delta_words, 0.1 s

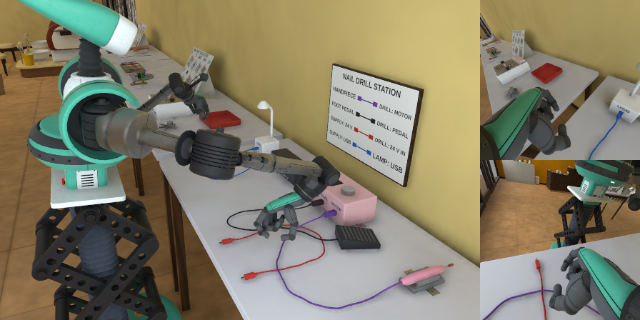R 81 614 854, -12 91 -39, -95 0 31, 16, tips 17 25 106, 17 69 108, 6 44 74, -10 40 66, -22 39 59. L -139 513 1569, 42 91 -1, -5 2 -100, 16, tips 17 -25 106, 17 -69 107, 6 -43 74, -10 -40 66, -22 -39 60. Base. Camera 686, -1 41 91, 100 1 0

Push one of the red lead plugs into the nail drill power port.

R left 7 down 2 near 9 cw 9 open 1t500500501i500500500m500500501r500500500l501500500 L right 0 open 1t499501501i500500500m500500500r500500500l500500500 B500500500
